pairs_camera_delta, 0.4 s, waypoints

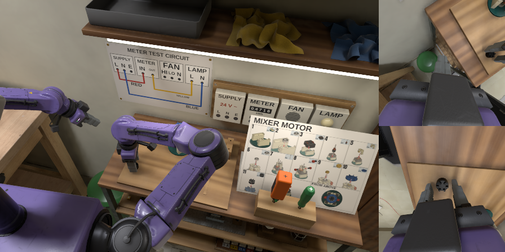R -216 147 1088, 0 67 74, 0 -74 67, 46. L -376 -15 1114, 45 35 82, 53 63 -56, 0. Base. Camera 947, 0 -67 -74

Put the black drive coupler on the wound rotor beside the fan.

R: position x=-1 y=+7 z=+9 rotation rx=+0.0 ry=+0.3 rz=+0.4 | L: position x=+0 y=+0 z=+0 | base forward=+0 left=+0 turn_left=+0.0
